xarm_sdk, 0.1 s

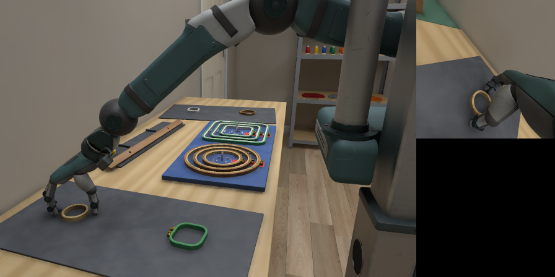R -90 716 20, 0 0 -100, -19 98 0, 69, tips 15 5 125, 21 89 125, 4 89 125. Base. Camera -615 308 400, 92 19 -34, 20 -98 0
arm.set_servo_cartesian([-89.9, 715.6, 19.7, 179.9, 0.1, -169.2])
arm.set_gripper_position(615)
arm.move_thumb(15.1, 4.6, 124.7)
arm.move_index(21.0, 88.8, 125.5)
arm.move_middle(4.0, 89.5, 125.3)
base.move(0.0, 0.0, 0.0)

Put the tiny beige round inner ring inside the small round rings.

arm.set_servo_cartesian([-90.2, 715.4, 19.7, 179.9, 0.0, -169.2])
arm.set_gripper_position(569)
arm.move_thumb(15.1, 7.6, 124.7)
arm.move_index(21.0, 83.8, 125.5)
arm.move_middle(4.0, 84.5, 125.3)
